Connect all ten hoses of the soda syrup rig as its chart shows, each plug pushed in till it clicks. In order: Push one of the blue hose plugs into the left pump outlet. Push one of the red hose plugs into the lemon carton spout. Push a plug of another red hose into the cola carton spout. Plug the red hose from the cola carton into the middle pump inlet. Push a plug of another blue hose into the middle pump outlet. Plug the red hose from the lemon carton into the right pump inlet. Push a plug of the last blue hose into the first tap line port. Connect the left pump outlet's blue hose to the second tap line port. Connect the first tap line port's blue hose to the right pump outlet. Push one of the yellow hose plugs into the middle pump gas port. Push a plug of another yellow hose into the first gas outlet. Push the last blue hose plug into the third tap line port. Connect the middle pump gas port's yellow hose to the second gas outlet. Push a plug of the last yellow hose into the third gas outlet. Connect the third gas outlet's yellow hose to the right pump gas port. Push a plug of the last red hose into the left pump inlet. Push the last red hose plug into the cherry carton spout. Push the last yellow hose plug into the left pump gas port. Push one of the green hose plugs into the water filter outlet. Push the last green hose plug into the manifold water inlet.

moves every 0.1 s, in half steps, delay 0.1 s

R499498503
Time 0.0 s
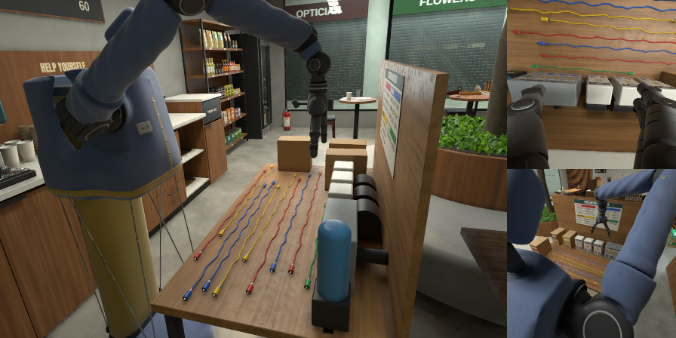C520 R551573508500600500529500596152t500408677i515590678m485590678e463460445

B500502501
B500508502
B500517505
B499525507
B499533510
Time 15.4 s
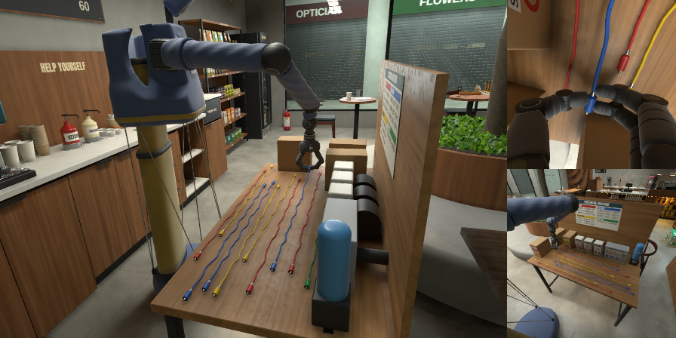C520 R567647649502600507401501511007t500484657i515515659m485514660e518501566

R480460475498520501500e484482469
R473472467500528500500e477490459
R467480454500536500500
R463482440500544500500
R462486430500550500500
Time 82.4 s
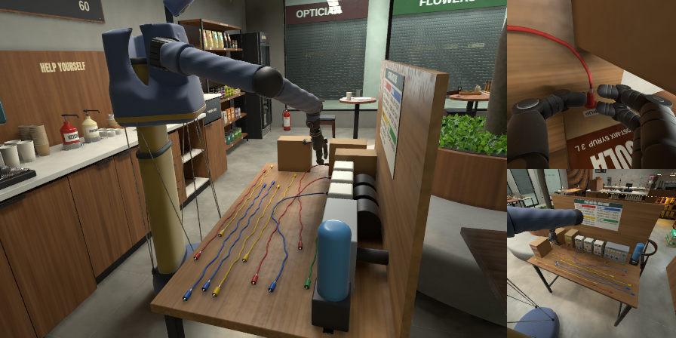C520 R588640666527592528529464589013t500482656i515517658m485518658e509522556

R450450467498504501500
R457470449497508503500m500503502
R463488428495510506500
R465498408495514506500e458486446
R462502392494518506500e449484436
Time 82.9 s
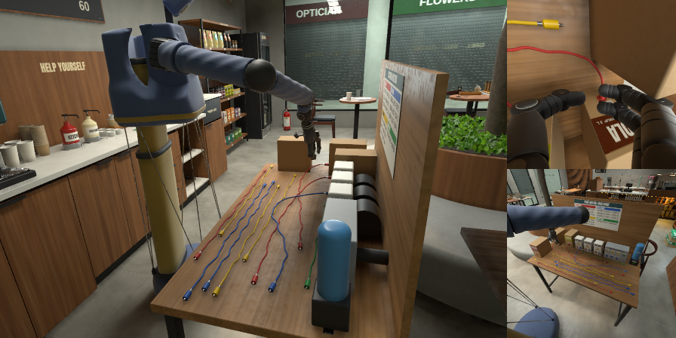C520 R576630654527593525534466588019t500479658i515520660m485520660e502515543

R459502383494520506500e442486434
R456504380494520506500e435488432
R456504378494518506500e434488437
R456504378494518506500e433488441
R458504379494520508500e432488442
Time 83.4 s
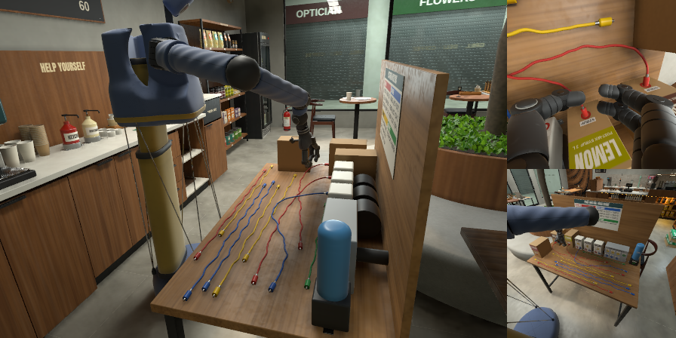C520 R566632623526595516550472582019t500479659i515520660m485520660e486511526

R458504379494520508500e433486447
R457504377494520508500e433490452
R457502377494520506500e431488454
R457504377494520508500e432488456
R457504377494520508500e433488460
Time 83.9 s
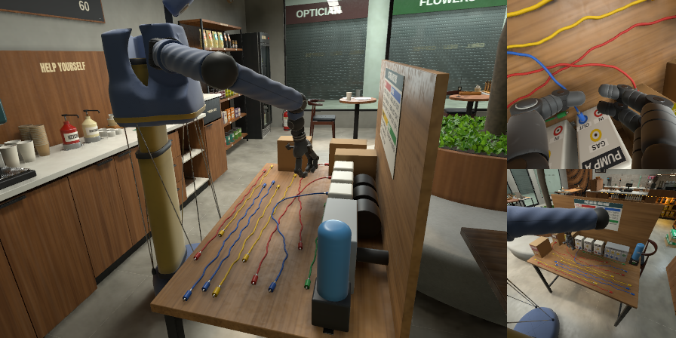C520 R556633590523597507565479573019t500479659i515520660m485520660e468507511

R457504377494520508500e434490464
R457502377496520508500e435490468
R457504377496520508500e439490471
R457504377494520508500e442492474
R458502379496520508500e447492479
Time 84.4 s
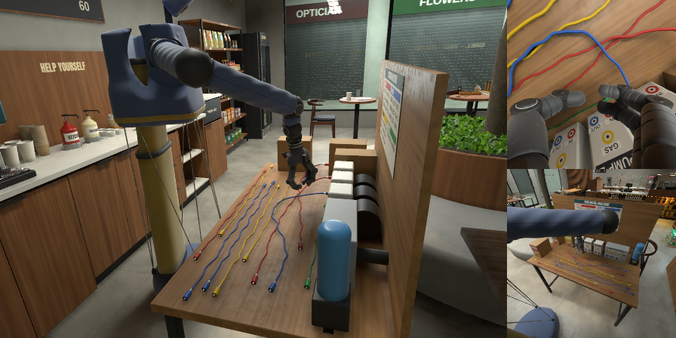C520 R545635557517599501579486560019t500479659i515520660m485520660e450504501

R460502378496520508500e450490480
R459502376497520509500
R459502376497520509500
R457504377497520509500
R459504381496518508500
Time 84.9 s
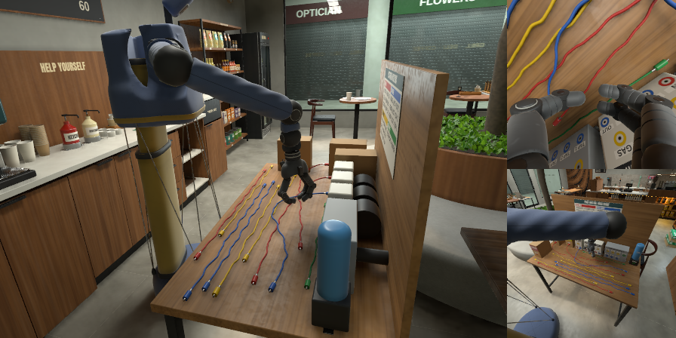C520 R535637524509600496589494545019t500479659i515520660m485520660e436502496

R460502387496518508500e475494493
R463502396498516507500e486496496
R473502414497514505500e496498499
R480508429497512505500
R498520448499508503500
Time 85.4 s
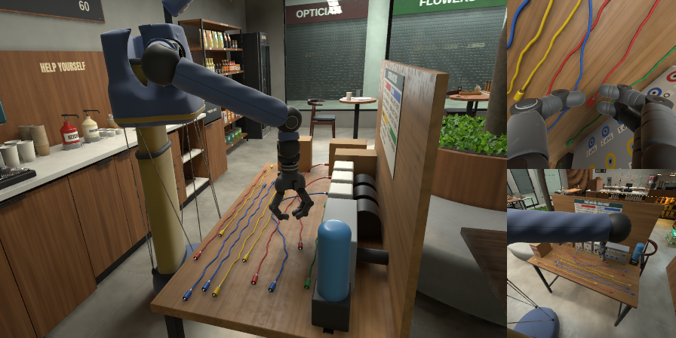C520 R526639495502600494595500532019t500479659i515520660m485520660e429500494

R513534462499504503500
R526538477498502501500
R530538489
R522528495
R512514498
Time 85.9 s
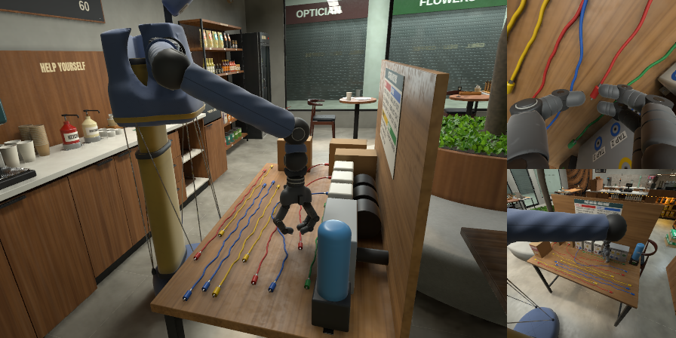C520 R530648486499600494596502527019t500479659i515520660m485520660e437504496

R502504499
hold
hold
hold
hold
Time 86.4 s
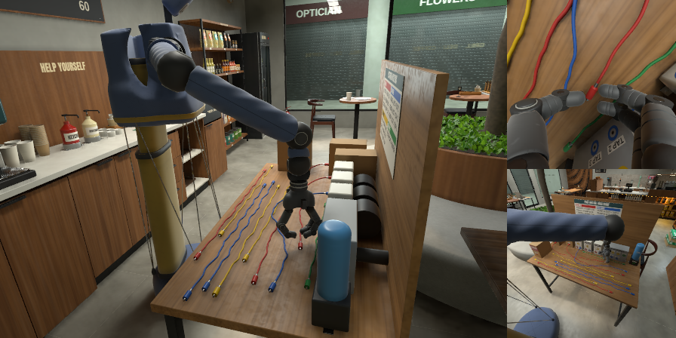C520 R532650485500600493596502527019t500479659i515520660m485520660e439506497

hold
hold
R499494503
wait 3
R499500503500504500500
R499502503500506500500
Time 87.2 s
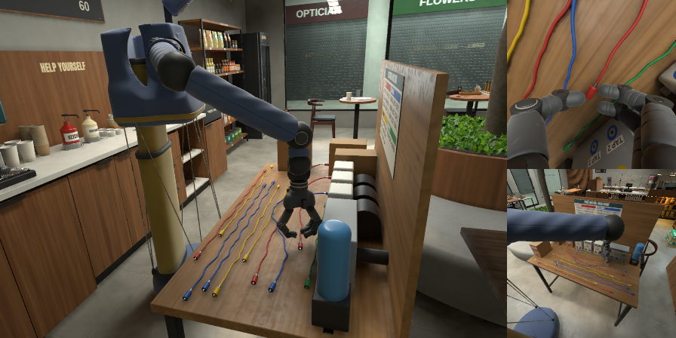C520 R532650485500600493596502527019t500479659i515520660m485520660e439506497

R499506503500512500500
R499508503500518500500
R501512502499522498500
R501514502497524499500
R498516501498520501500
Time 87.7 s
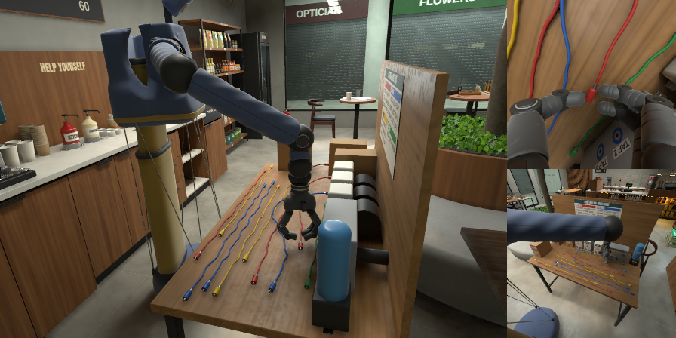C520 R533653485499600494599502515019t500479659i515520660m485520660e441508498

R499516503500516500500
R499518503
R499520503
R499516503e519510509
R497512503
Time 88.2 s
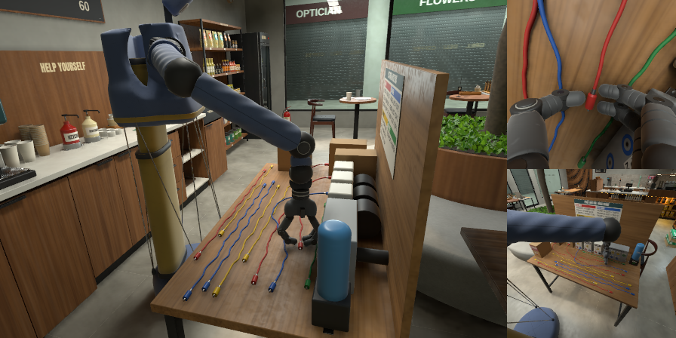C520 R533659485498600493600502504019t500479659i515520660m485520660e444511500

R499504503
Ri500501502
hold
hold
Rt500505500i500497502m500495500
hold
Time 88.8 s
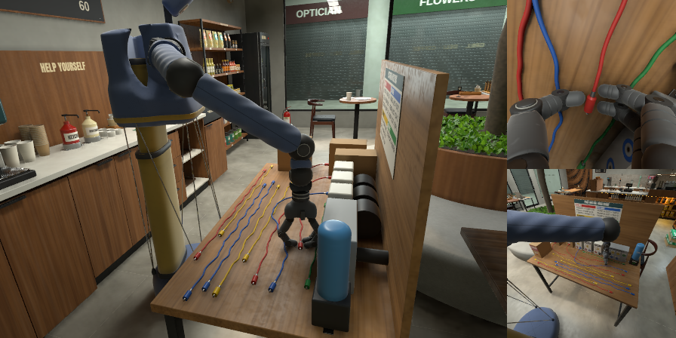C520 R533660485499600494600502504019t500479658i515519658m485520660e445511500

Ri500497501m500495500
Rt500503500i500496501m500495500
Rt500498500m500499500
hold
Ri500496501m500501499
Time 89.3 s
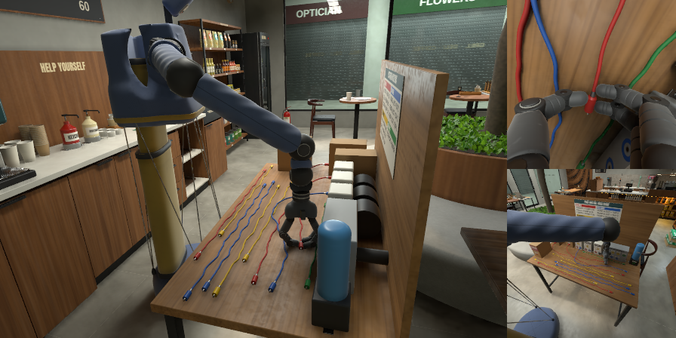C520 R533660485499600494600501504010t500483659i515516659m485515661e445511500

hold
Ri500496501
hold
Ri500496501
hold
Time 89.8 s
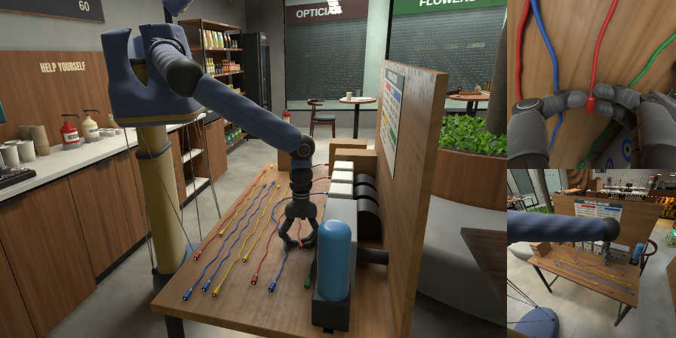C520 R533660485499600494600501504011t500481658i515512659m485516660e445511500

Ri500500501
Rt500505499i500499500m500497499
Rt500509496i500496498m500494497
Rt500512494i500493497m500491496
R494498502i500492497
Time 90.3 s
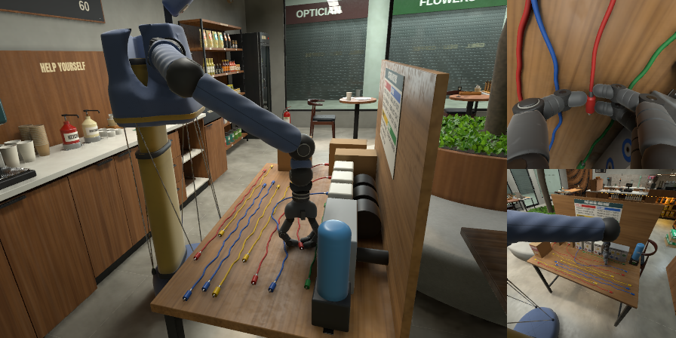C520 R533660485499600494600501504009t500482658i515511659m485516660e445511500

R494494502
R494486502
R496474501t500509496m500491496
R496464501i500491496
R499462503
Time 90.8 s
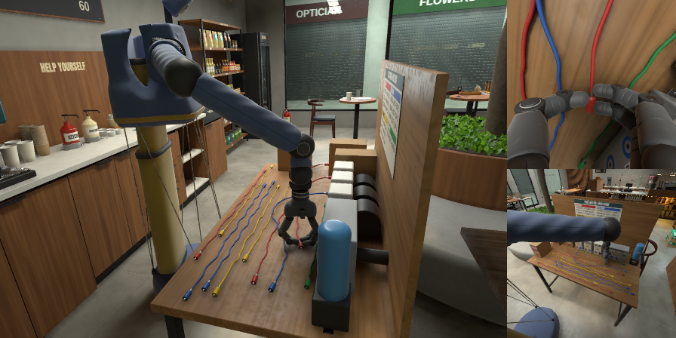C520 R533658485499600493600502504006t500485657i515511660m485514659e443510499

R499468503
R499478503
R498486501
R499492503
hold
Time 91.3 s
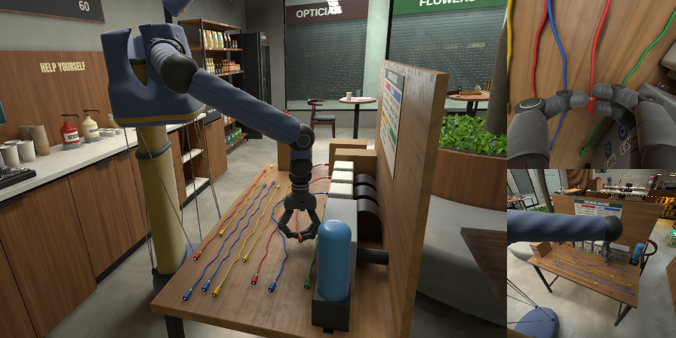C520 R533652485499600493600502504005t500485657i515511660m485514659e441508498

hold
hold
R497488503
R499478503
R499462503
R497450505
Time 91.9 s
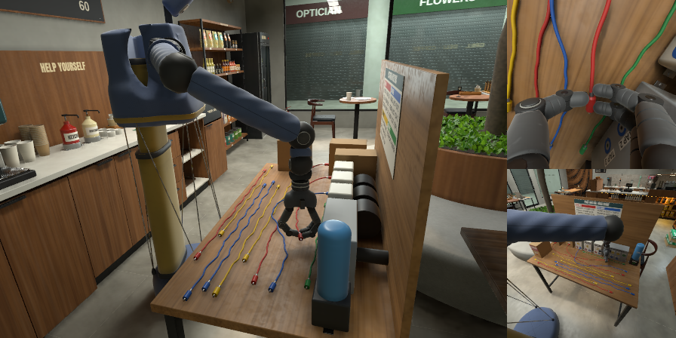C520 R533649485499600493600502504005t500485657i515511660m485514659e440507498

R495448516500494500500
R492454530500488500500
R491464551498480501500e491486497
R490476570498472501500e497490499
R493482590498462501500e502492499
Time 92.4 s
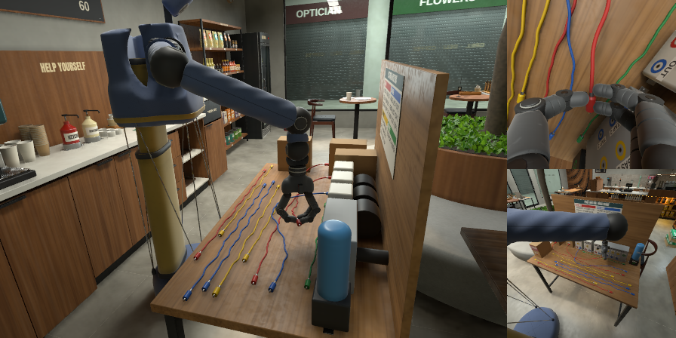C520 R531639493500600492599501515005t500485657i515511660m485514659e435502496

R496482602500454500500
R507486611500448500500
R515490615500446500500
R524496618500444500500
R529498614498444501500e554502519
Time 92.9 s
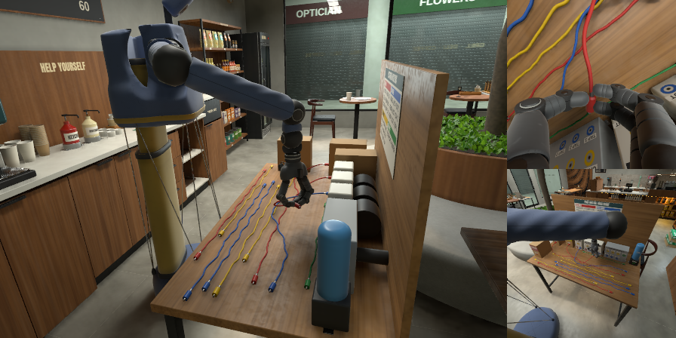C520 R533636520504600491583501555005t500485657i515511660m485514659e437501496

R535500613500444500500
R541502611500446500500
R546510601500448500500
R555512588499452498500t500510495i500491495m500491496
R555518569499460498500e565510532
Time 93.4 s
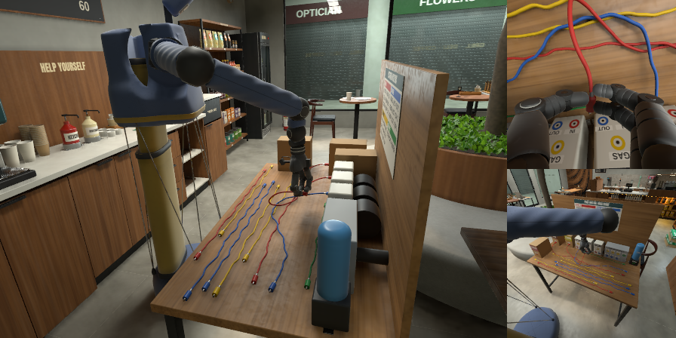C520 R544638547508599493547503588005t500485657i515511660m485514659e453503502

R552522553499468498500
R554530531501478497500
R552540511501488497500
R545540496
R535534491
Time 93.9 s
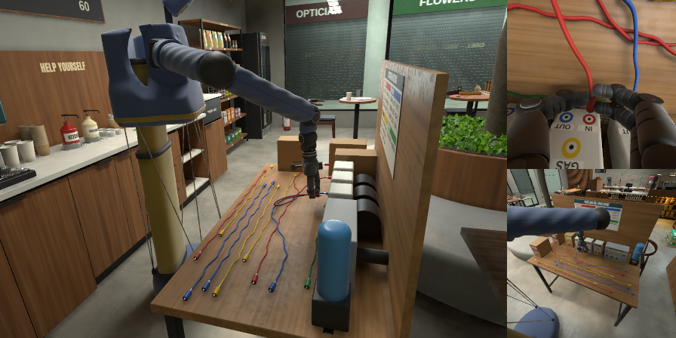C520 R558647557510599495527502596005t500485658i515511660m485514660e468507511

R525524492499500498500
R513514496
R506502498
hold
hold
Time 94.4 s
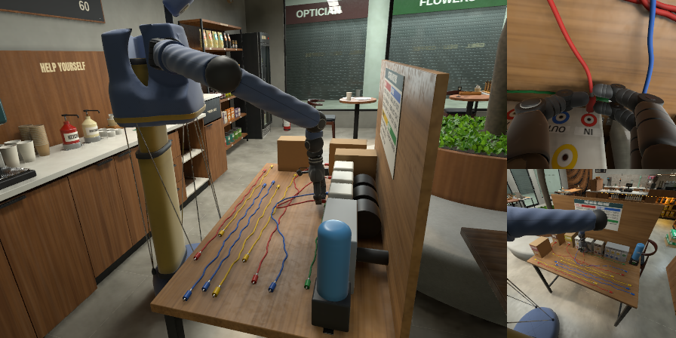C520 R564652555510599495526502596005t500485658i515511660m485514660e472511515

hold
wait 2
R503498501t500515491i500486492m500487493
R506496500499500498500t500519488i500483490m500484491
R512496498m500483491
R513496496499502496500t500518489i500484491m500484492
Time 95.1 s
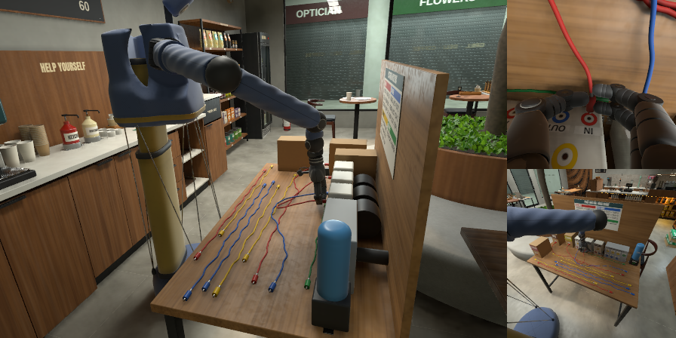C520 R564652555511599495526502596005t500485658i515510660m485514660e472511515

R513496496t500515491i500487492m500486493
R513496496t500514492i500487493m500487494
R516496497e519500513
R520496496t500516490i500486492m500486492
R522496495t500518488i500484490m500484491
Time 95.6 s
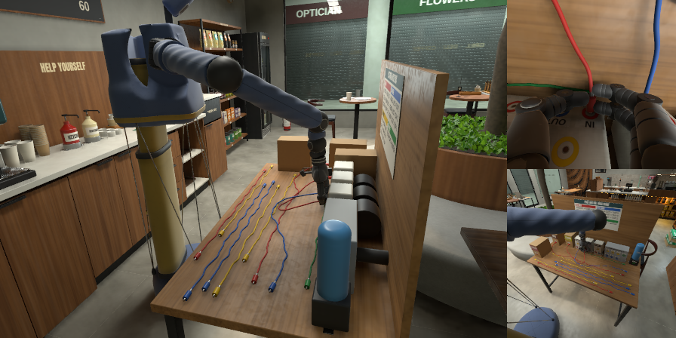C520 R568652554512599495527502596004t500485658i515510660m485514660e474511516

R522496495t500520487i500483489m500482490
hold
hold
hold
R512496498501500502500
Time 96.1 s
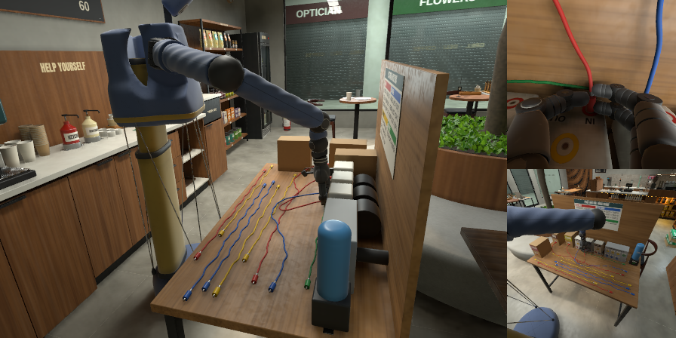C520 R569652553512599495527502596004t500485658i515510660m485514660e475511517

R510496499
R508494500502500506500
R504494501502500508500
R508494500502500508500
R510494499
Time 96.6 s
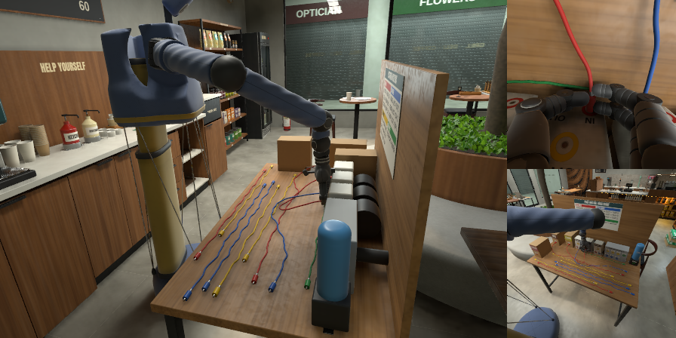C520 R569652553508600496527502596004t500485658i515510660m485514660e477511518

R514496498501500502500
R518496497
hold
hold
hold
